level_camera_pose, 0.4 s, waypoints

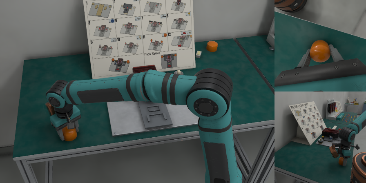R -274 1018 835, 0 100 0, -77 0 -64, 59. Base. Camera 1035, 1 68 73, 100 -1 0
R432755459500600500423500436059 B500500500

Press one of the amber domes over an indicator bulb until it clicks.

R434744463500600500424500435049
